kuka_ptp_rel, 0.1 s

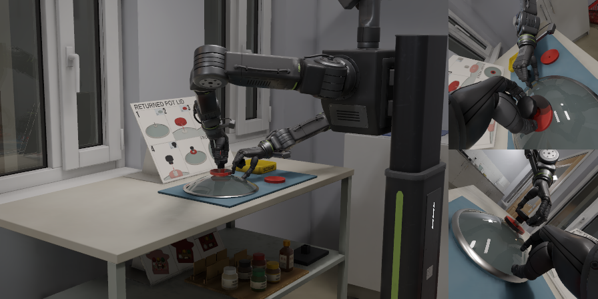R joints 56 36 -93 102 2 -10 58, 475 46 43, 25 47 -85, 40 75 53, 18, tips 12 18 104, 13 61 106, 5 36 63, -8 34 56, -18 33 50. L joints 103 50 -126 108 109 -29 -30, 476 142 104, 0 2 -100, -32 95 2, 48, tips 12 -9 104, 17 -70 105, 4 -70 105, -10 -70 102, -23 -72 92. Torso joints 671. Base. Camera -731 1702 494, 60 -78 -18, -79 -61 0

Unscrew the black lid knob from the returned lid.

R: PTP_REL {A1 -0.22, A2 -0.06, A3 0.10, A4 -0.19, A5 -0.13, A6 0.12, A7 -0.05}
R: GRIP(22.4)
L: PTP_REL {A1 -2.63, A2 -3.05, A3 3.33, A4 -5.70, A5 3.68, A6 -9.70, A7 -13.26}
L: GRIP(48.4)
SET_torso({t1 1.2})
